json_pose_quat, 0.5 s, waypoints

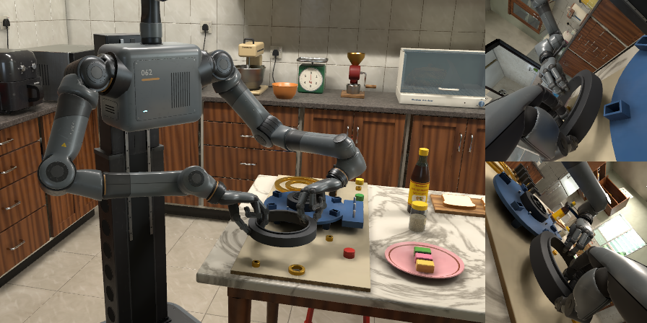R 459 65 86, 39 20 -90, 32 89 34, 20, tips 16 29 123, 25 64 124, 6 66 125, -14 43 56. L 516 230 87, 18 -41 -89, 31 89 -34, 20, tips 17 -28 123, 25 -63 125, 6 -66 125, -14 -43 56. Base. Camera 1419 -828 681, -72 63 -29, 66 75 2
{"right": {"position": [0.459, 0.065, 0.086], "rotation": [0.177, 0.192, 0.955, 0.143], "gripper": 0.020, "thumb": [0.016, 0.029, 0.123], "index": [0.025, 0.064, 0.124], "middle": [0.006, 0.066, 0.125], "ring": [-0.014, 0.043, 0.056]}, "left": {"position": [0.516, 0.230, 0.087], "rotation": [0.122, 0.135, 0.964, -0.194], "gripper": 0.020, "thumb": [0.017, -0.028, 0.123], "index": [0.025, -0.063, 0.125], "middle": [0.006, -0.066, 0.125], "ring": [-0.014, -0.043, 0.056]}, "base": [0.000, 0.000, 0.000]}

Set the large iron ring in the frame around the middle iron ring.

{"right": {"position": [0.437, 0.116, 0.153], "rotation": [0.172, 0.160, 0.960, 0.154], "gripper": 0.005, "thumb": [0.021, 0.062, 0.109], "index": [0.024, 0.046, 0.118], "middle": [0.006, 0.048, 0.116], "ring": [-0.013, 0.043, 0.056]}, "left": {"position": [0.483, 0.284, 0.153], "rotation": [0.128, 0.097, 0.968, -0.193], "gripper": 0.005, "thumb": [0.023, -0.062, 0.108], "index": [0.023, -0.044, 0.118], "middle": [0.006, -0.048, 0.117], "ring": [-0.013, -0.043, 0.056]}}
